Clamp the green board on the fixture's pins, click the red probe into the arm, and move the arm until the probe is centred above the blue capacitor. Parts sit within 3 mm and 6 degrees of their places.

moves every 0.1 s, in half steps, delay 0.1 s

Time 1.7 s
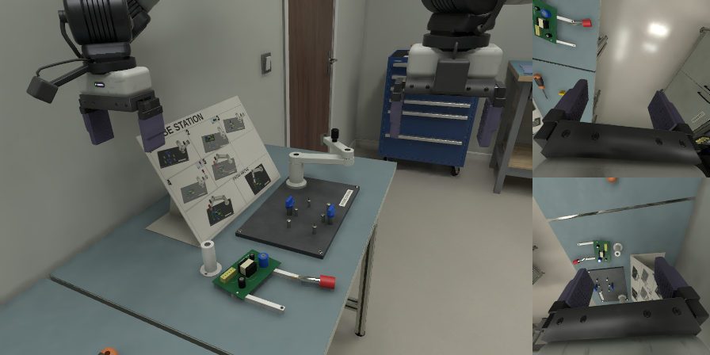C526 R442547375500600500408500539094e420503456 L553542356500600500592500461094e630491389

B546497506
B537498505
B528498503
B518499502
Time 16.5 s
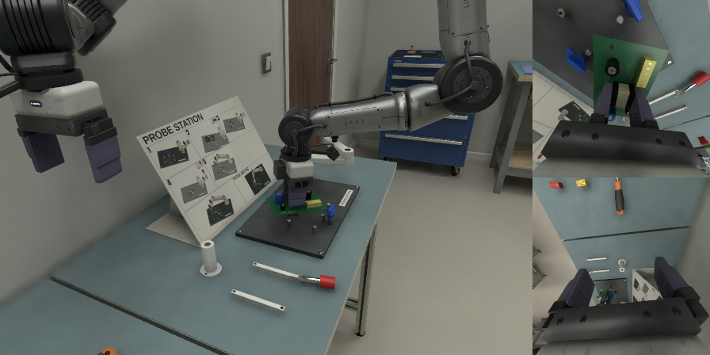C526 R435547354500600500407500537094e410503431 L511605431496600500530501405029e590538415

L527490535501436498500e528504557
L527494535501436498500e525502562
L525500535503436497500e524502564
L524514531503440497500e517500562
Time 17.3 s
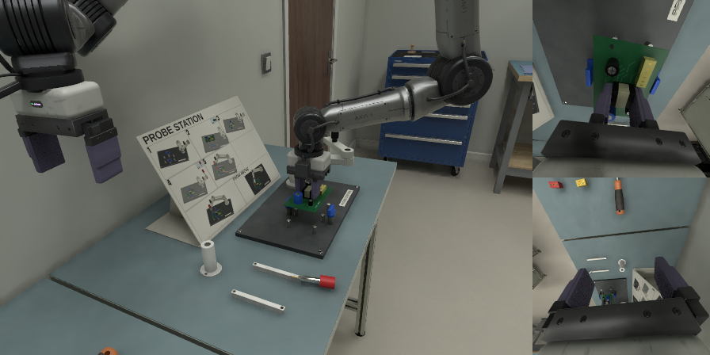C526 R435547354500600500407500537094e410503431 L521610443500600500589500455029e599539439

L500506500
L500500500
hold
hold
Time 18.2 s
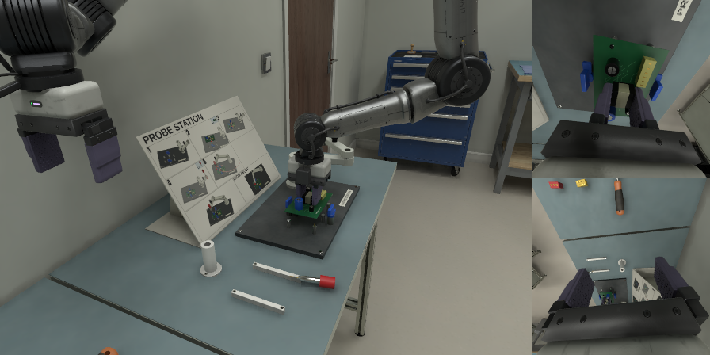C526 R435547354500600500407500537094e410503431 L521614442500600500589500455029e598539440

L500520498
L500516500
L500514500
L500512500
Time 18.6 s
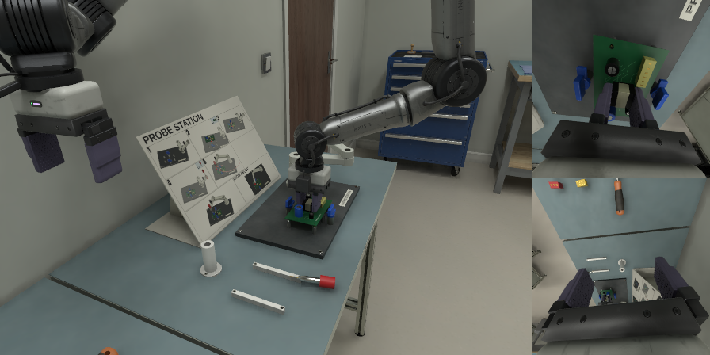C526 R435547354500600500407500537094e410503431 L521618442500600500589500455029e596539440

L500506500
hold
hold
L502502500500500500511
hold
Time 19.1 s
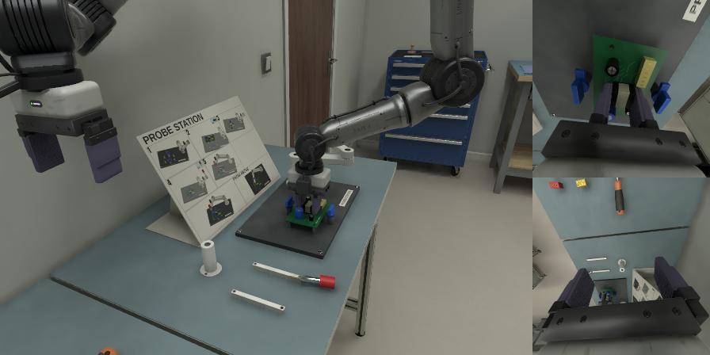C526 R435547354500600500407500537094e410503431 L521620442500600500590500455029e595540440

hold
L500502500
hold
hold
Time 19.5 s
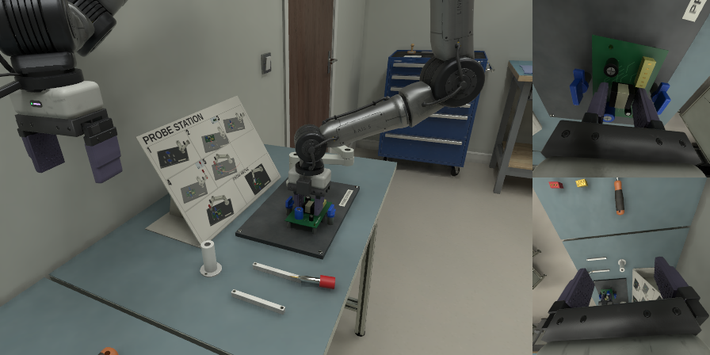C526 R435547354500600500407500537094e410503431 L521620442500600500590500455040e595540440

L500488500
L500468500
L482462511500500500485
L452470530e464506515
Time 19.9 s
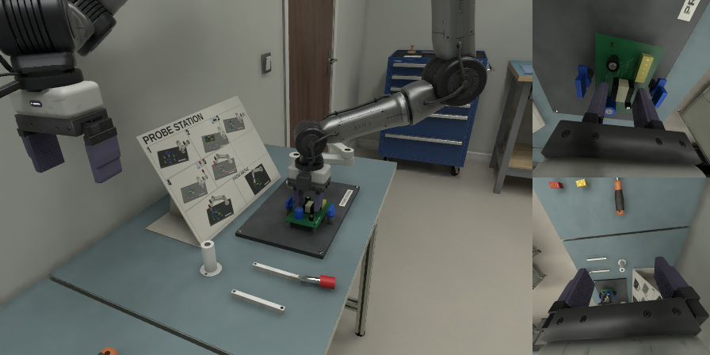C526 R435547354500600500407500537094e410503431 L521616442500600500590500455040e597539440

L436488540e445508519
L446508532e448508517
L471524517e464504511
L487530507e478502503
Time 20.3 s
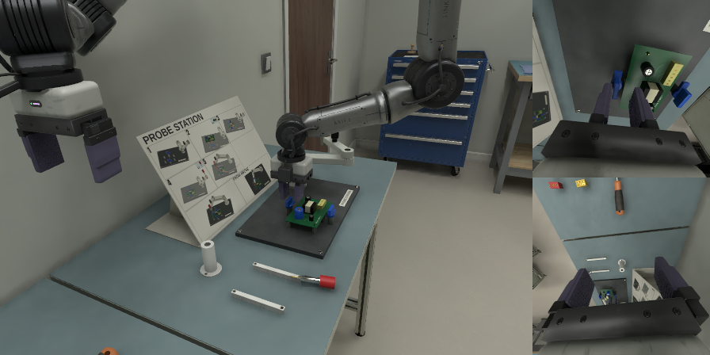C526 R435547354500600500407500537094e410503431 L510615449500600500590500455025e588541443

L496524501500500502475
L500512500
hold
hold
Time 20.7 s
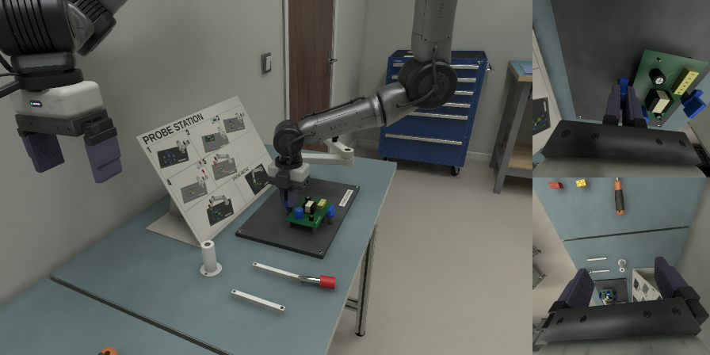C526 R435547354500600500407500537094e410503431 L509619450500600500590500455008e584541444

hold
hold
L502500500500510500500
L502500500500528500500
L502500500500552500500
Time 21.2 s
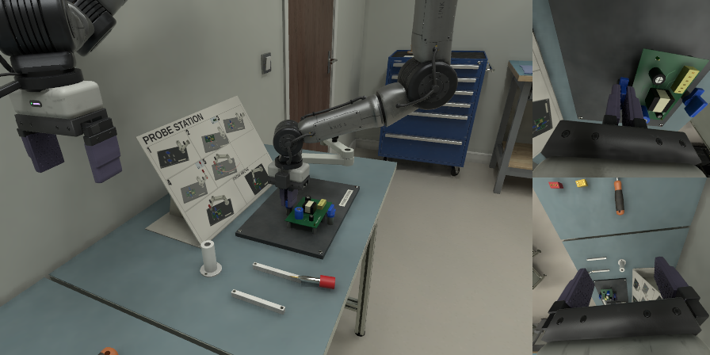C526 R435547354500600500407500537094e410503431 L509619450500600500587500451008e584541444

L502500500500572500500
L502500500500582500500
L502500500500586500500e487498439
L502500500500588500500
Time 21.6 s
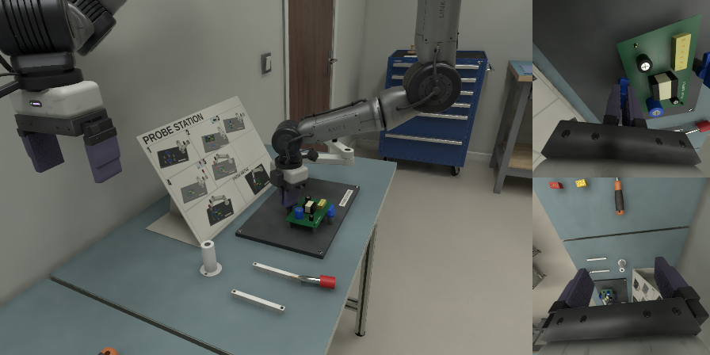C526 R435547354500600500407500537094e410503431 L509619450500600500551500414008e583541435

L502500500500588500500
L502500500500586500500
L502500500500586500500e477492446
L504500499500574500500
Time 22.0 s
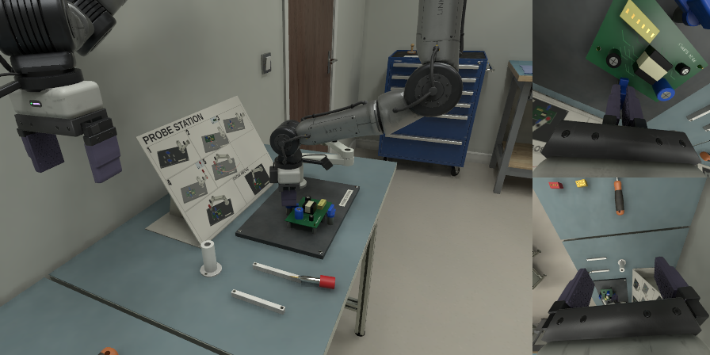C526 R435547354500600500407500537094e410503431 L509619450500600500490500400008e579540424

L504500499500556500500
L504500499500534500500
hold
L504500499500504500513
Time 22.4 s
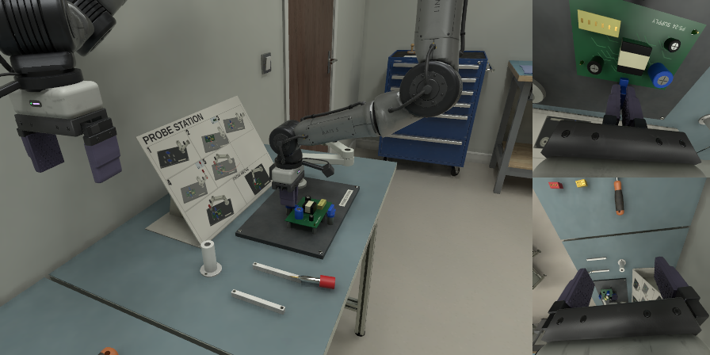C526 R435547354500600500407500537094e410503431 L509619450500600500456500410008e576539416

hold
hold
hold
hold
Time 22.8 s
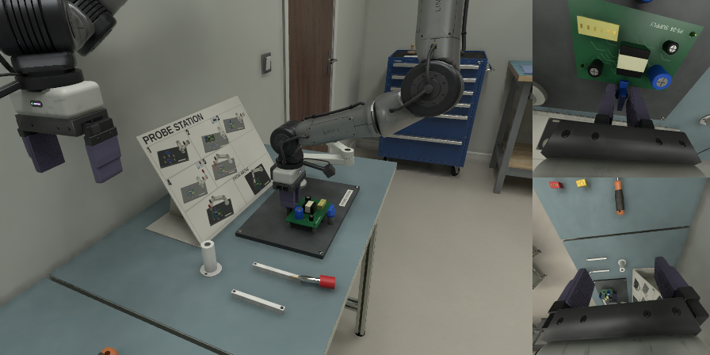C526 R435547354500600500407500537094e410503431 L510619450500600500456500410021e576539416

hold
L500488498
L500468498500498500500
L509462494500480500504
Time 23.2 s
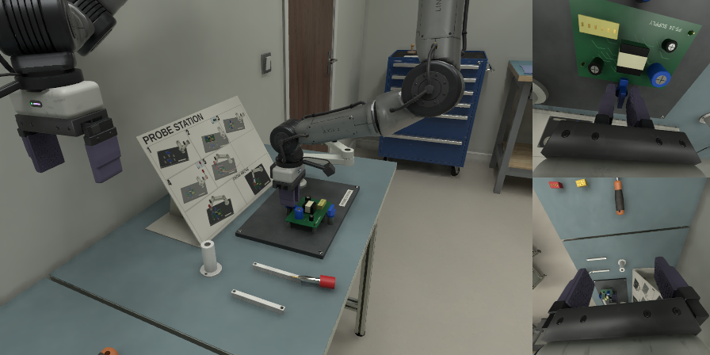C526 R435547354500600500407500537094e410503431 L509617450500600500456500410021e576539416

L526474488500454500500
L539488482500434500500e560500517
L545496481500424500500e561498522
L544500479500422500500
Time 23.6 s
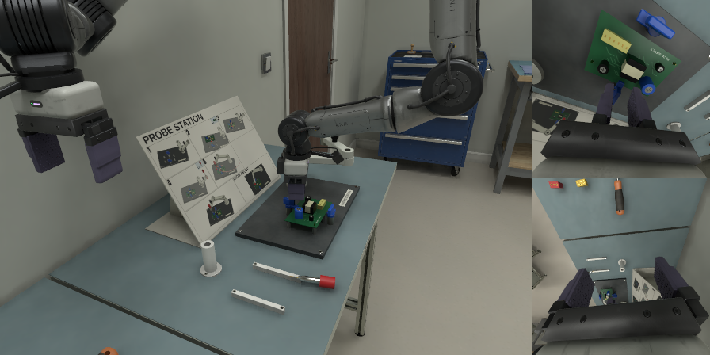C526 R435547354500600500407500537094e410503431 L515612447500600500490500400025e585539417

L544502479500422500500
L544502479500424500500
L544500479500424500500
L544500479500422500500
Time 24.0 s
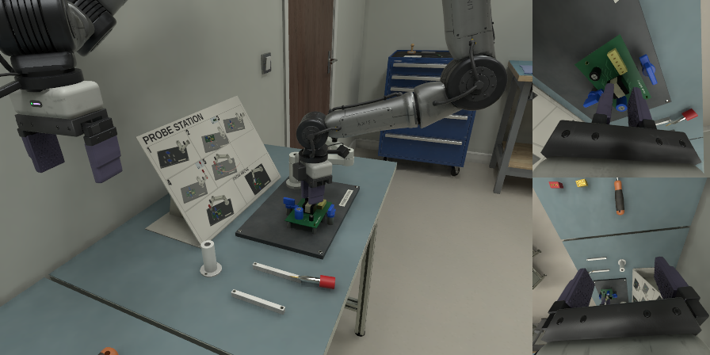C526 R435547354500600500407500537094e410503431 L524612442500600501546501411025e598538424

L544500479498422499500e546490536
L538506480498432499500
L529518485500448500500
L519528491500466500500
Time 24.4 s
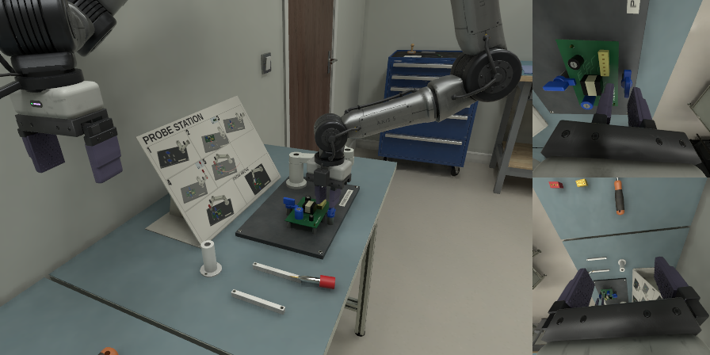C526 R435547354500600500407500537094e410503431 L533613438500600500585500447025e608536432

L507532496
L500526498500498500475
hold
L500502500
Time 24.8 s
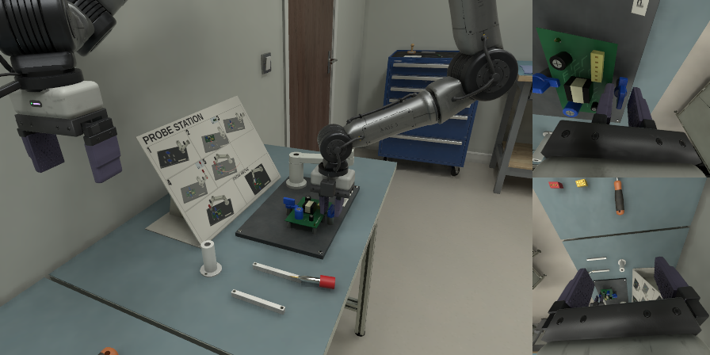C526 R435547354500600500407500537094e410503431 L535619437500600500590500456025e608536435

hold
hold
hold
L502500500500500500500
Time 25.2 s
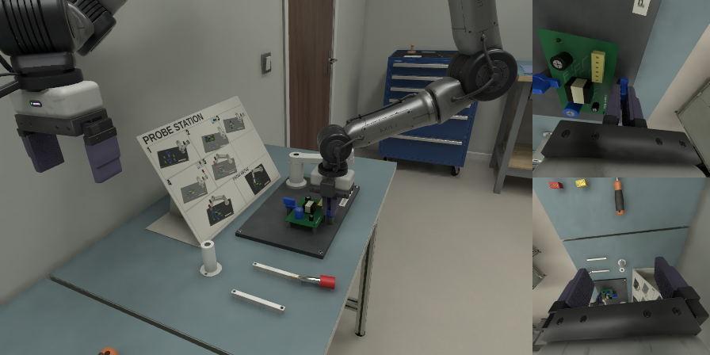C526 R435547354500600500407500537094e410503431 L534619437500600500590500456008e607536435

hold
L502500500500490500500
L502500500500470500500
L502500500500448500500
L502500500500430500500e499500548
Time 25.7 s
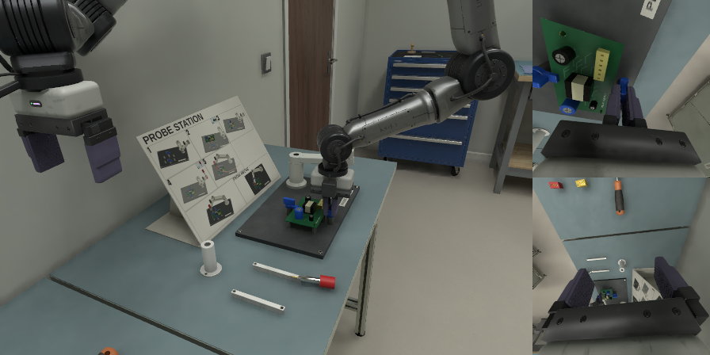C526 R435547354500600500407500537094e410503431 L534619437500600500595500469008e608536437

L502500500500418500500
L502500500500414500500
L502500500500412500500e489496564
L502500500500414500500
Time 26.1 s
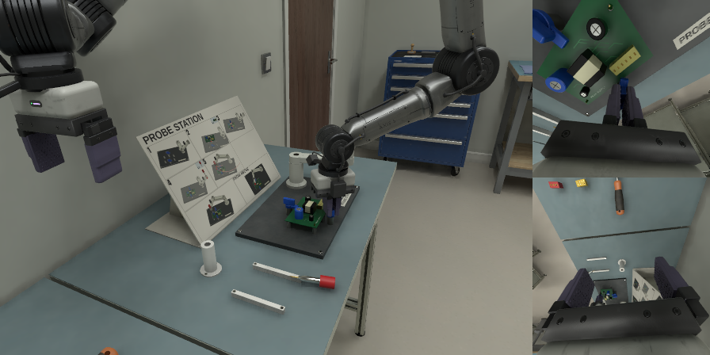C526 R435547354500600500407500537094e410503431 L534619437500600500596500528008e607536449

L502500500500414500500
L502500500500416500500e474492564
L502500500500428500500
L502500500500446500500
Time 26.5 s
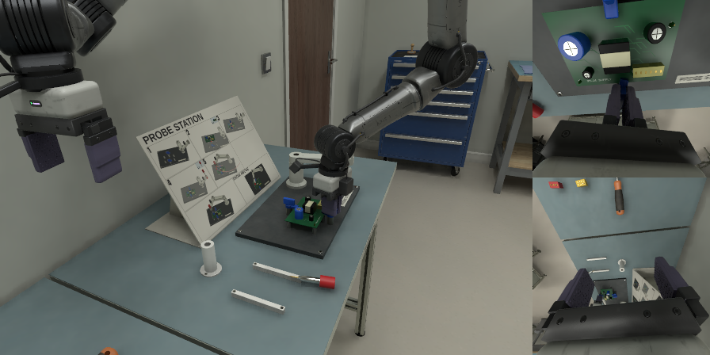C526 R435547354500600500407500537094e410503431 L534619437500600500562500579008e602534463

L502500500500466498500
hold
hold
L502500500500500498500
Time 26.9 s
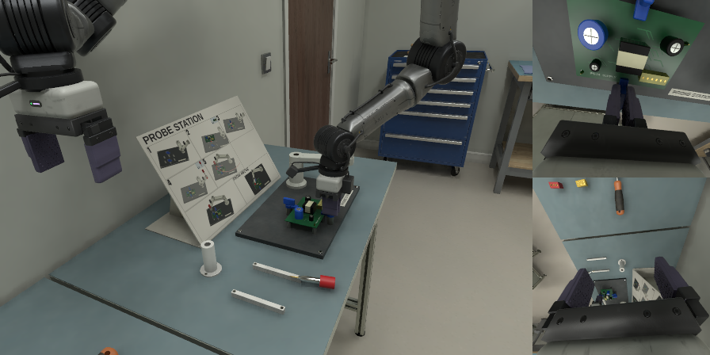C526 R435547354500600500407500537094e410503431 L534619437500600500544500590008e599533469

hold
hold
L502500500500500498513
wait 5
L497490497500500502500
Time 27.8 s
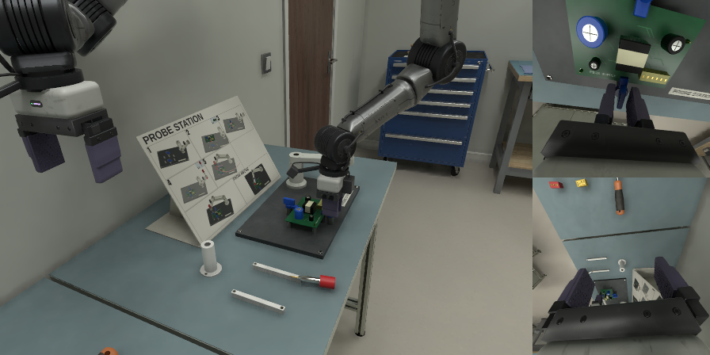C526 R435547354500600500407500537094e410503431 L535619437500600500544500590021e599533469

L498472490501498506500e518496496
L494466475505496513525
L491474455511492522500
L485486438513490530500
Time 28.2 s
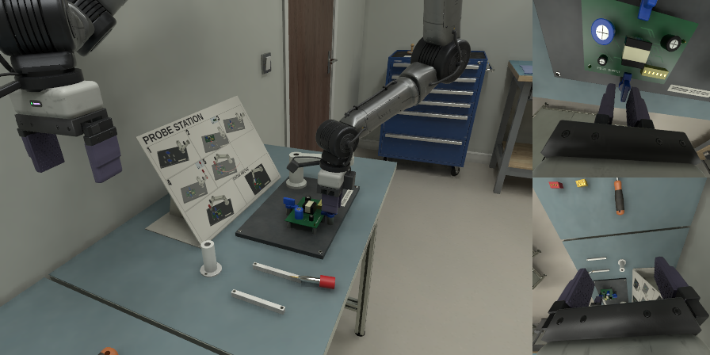C526 R435547354500600500407500537094e410503431 L534614435496600502543500590021e602533468

L486494431514488532500
L486498433514488534500
L486498433512488534500e519506444
L486496433510490535500
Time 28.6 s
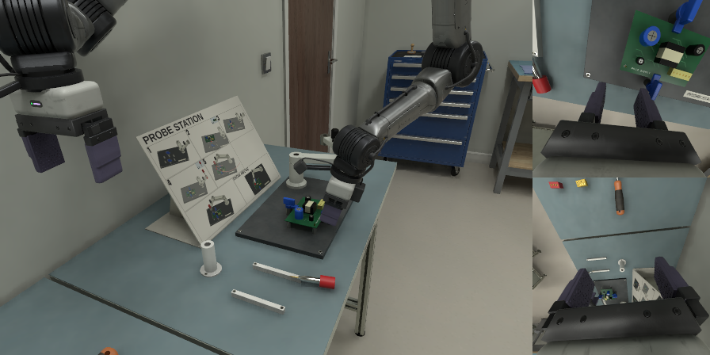C526 R435547354500600500407500537094e410503431 L531612421473596511535500594046e605534459

L486496431510490535500
L484496432510488535500
L486494431510488535500
L486494433508488535500
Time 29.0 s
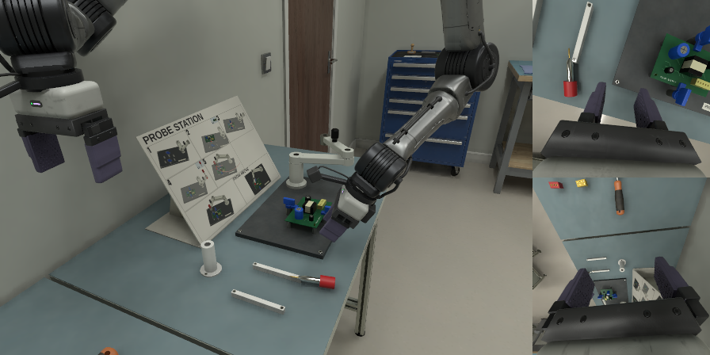C526 R435547354500600500407500537094e410503431 L528612407449585514528500596046e607536447

L488494431508488535500
L488496431508488535500
L488502433506488535500
L490512449505490528500
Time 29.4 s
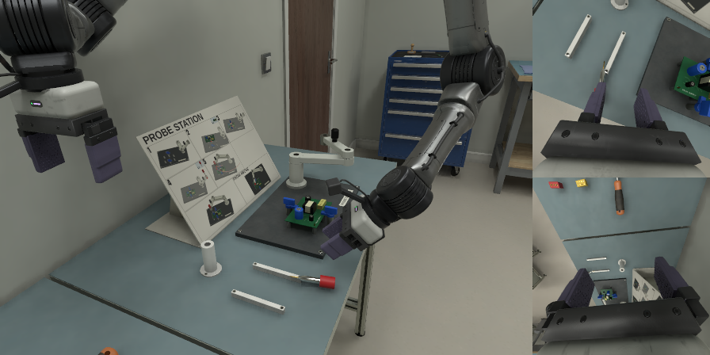C526 R435547354500600500407500537094e410503431 L525611392428568514519500598046e605537438

L493522473502494516500
L496522491
hold
hold
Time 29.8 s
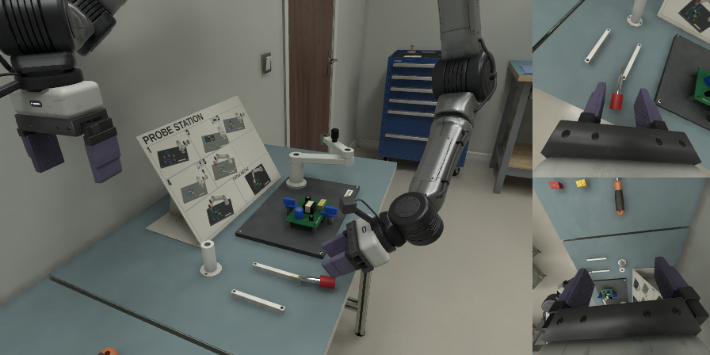C526 R435547354500600500407500537094e410503431 L524614385419557512514500599046e599539433

L500502500
L500502500
hold
hold
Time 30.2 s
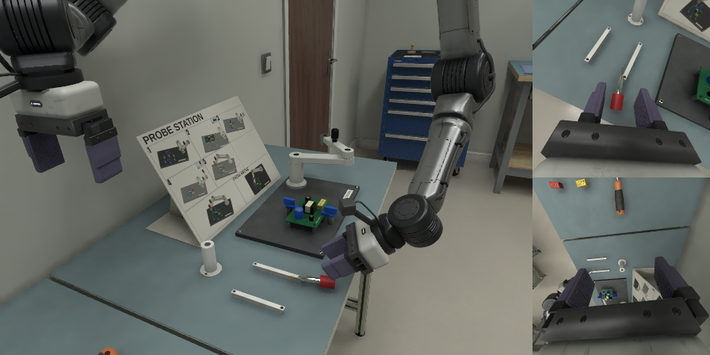C526 R435547354500600500407500537094e410503431 L523615385419557512514500599046e598539433

hold
L500518500501504506500
L498534500502508510500
L496538499502508510500
L496534501501504506500
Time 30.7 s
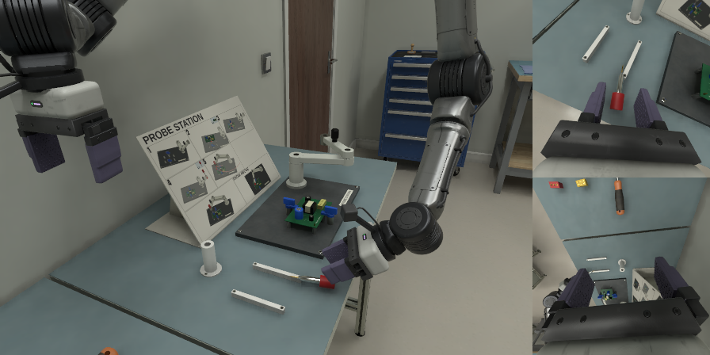C526 R435547354500600500407500537094e410503431 L523618385417554514517500599046e594539430

L500532500
L500526500
L500516500
hold
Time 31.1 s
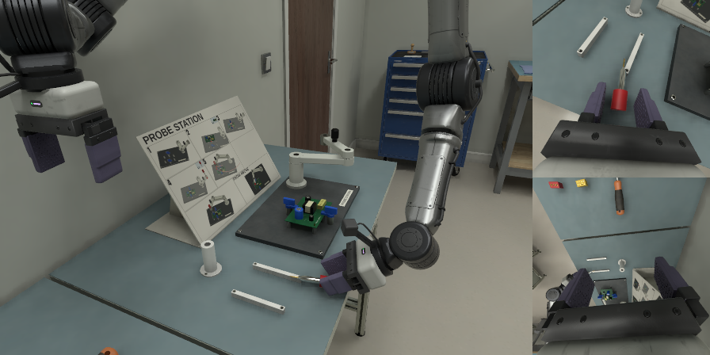C526 R435547354500600500407500537094e410503431 L523625385416552516519500598046e587540425

hold
L500500500500500500460
L500500500500500500460
L500500500500500500460
hold
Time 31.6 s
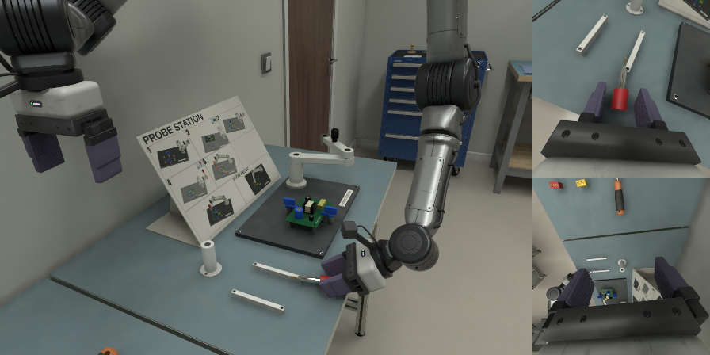C526 R435547354500600500407500537094e410503431 L523626385416552516519500598046e587540425

L500500500500500500460
L500500500500500500465
hold
hold
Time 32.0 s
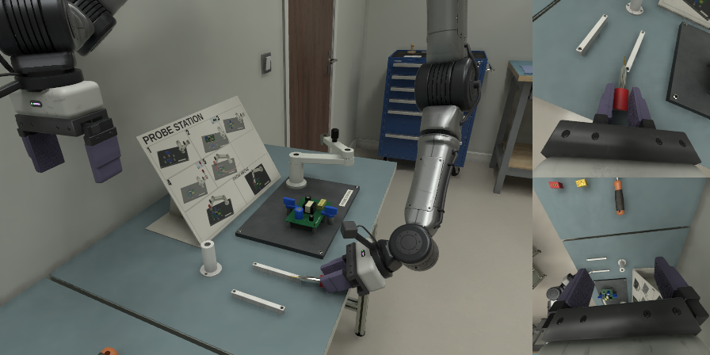C526 R435547354500600500407500537094e410503431 L523626385416552516519500598023e587540425

L500498500
L500484500
L500470500
L502456500
L502450500
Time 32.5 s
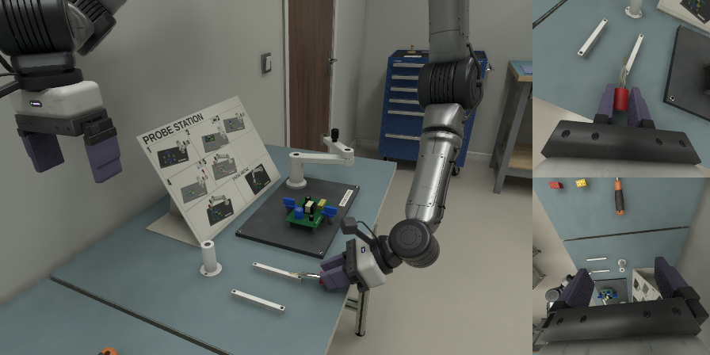C526 R435547354500600500407500537094e410503431 L523623385416552516519500598022e590540427

L500456500
L500470500
L498484500
hold
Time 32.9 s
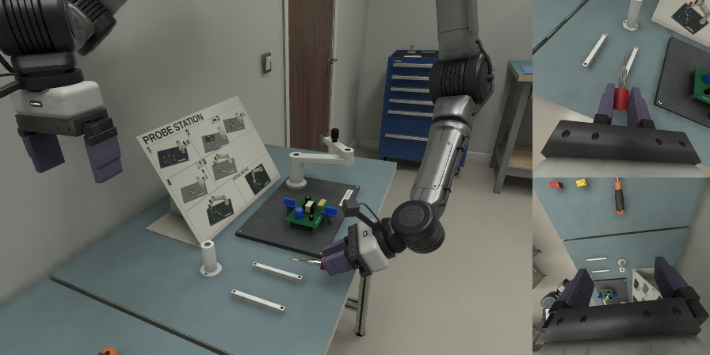C526 R435547354500600500407500537094e410503431 L523614385416552516519500598022e597539431

hold
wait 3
L500500498
hold
hold
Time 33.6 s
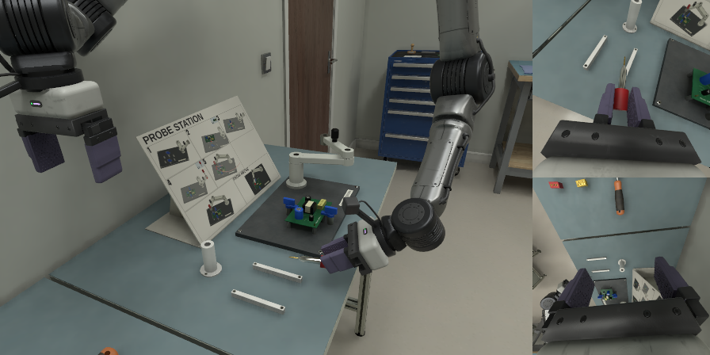C526 R435547354500600500407500537094e410503431 L523613385416552516519500598022e597539431

hold
L504494518499510496500
L507486537497520488500
L513478563495532481500
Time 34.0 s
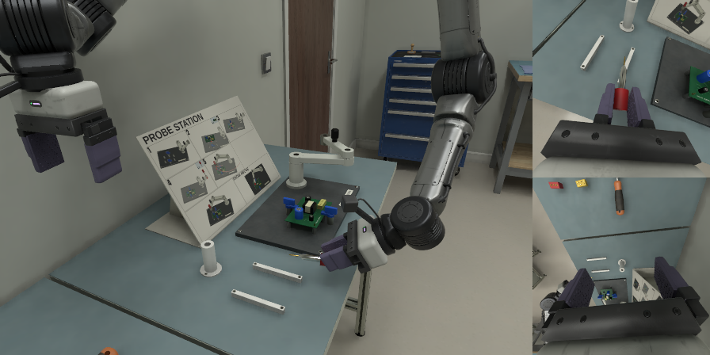C526 R435547354500600500407500537094e410503431 L523612387418554520524500597022e598539431

L517470580492540477500
L520464594488548474500
L520460602485554471500
L521460604481556472500
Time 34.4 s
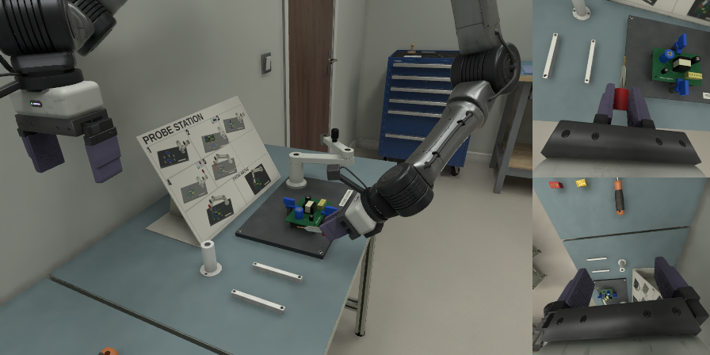C526 R435547354500600500407500537094e410503431 L527606404438570537552500585022e609535434

L522460602477556475500
L522458602476556477500
L522458600474556479500
L521458598471556482500
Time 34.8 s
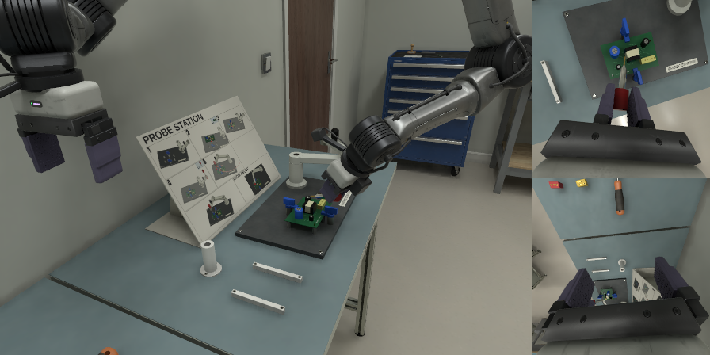C526 R435547354500600500407500537094e410503431 L532597426470585542582500558022e617532435

L519458596470554485500
L519456596468554487500e502498518
L517456597467556491500
L518456592468556495500
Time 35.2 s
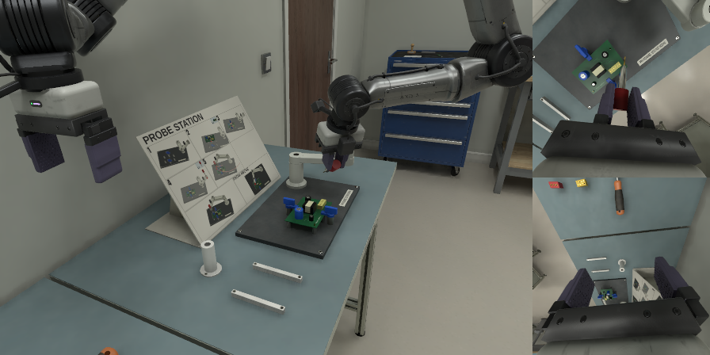C526 R435547354500600500407500537094e410503431 L536588447494596528598500521022e620531439

L516456593467554498500
L514456593466554502500
L512456594466554506500e493500532
L512456592467554508500e492500529
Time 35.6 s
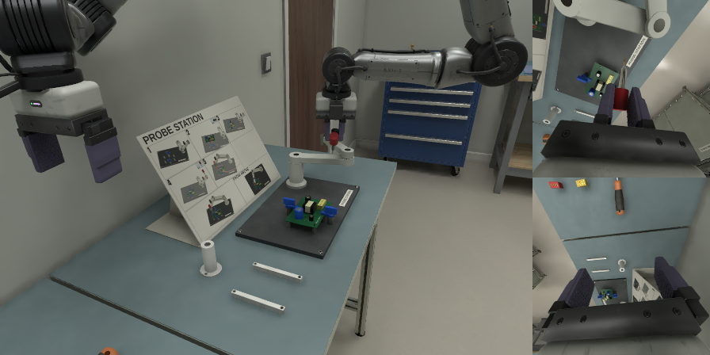C526 R435547354500600500407500537094e410503431 L540578467500600504598500480022e619530446

L510454592468554512500e493500530
L509454597471554515500e493498532
L508454595472556519500e493498530
L506454595472556521500e492498529
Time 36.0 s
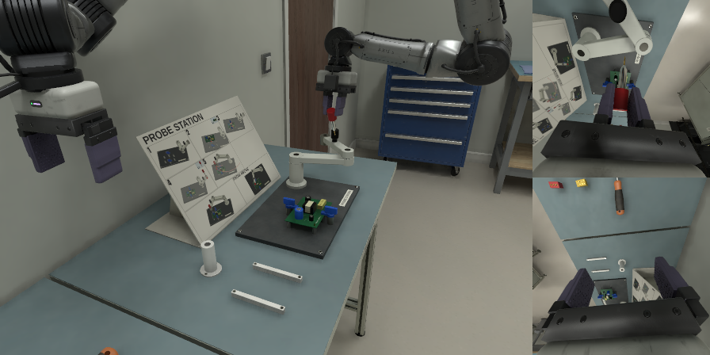C526 R435547354500600500407500537094e410503431 L542569487488598483582500443022e618530453

L507456597475554525500e490500525
L505466599480554527500e488502519
L506482595484552528500e486504512
L505512581487544524500e482506504
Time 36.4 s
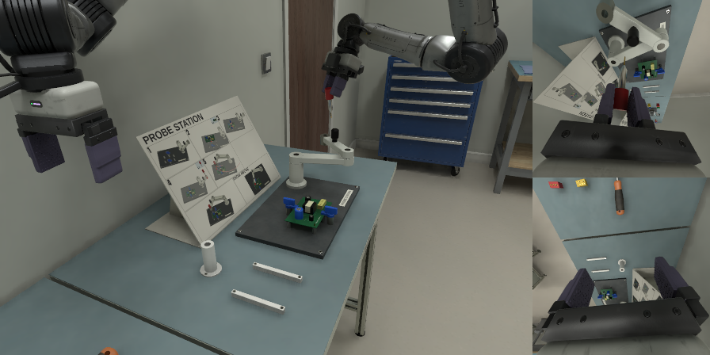C526 R435547354500600500407500537094e410503431 L543560507461589476553500415022e616530458

L504540561490534519500e481508498
L501560537495520512500e482510494
L500566518499510504500e484510494
L499558506500504500500e488508493
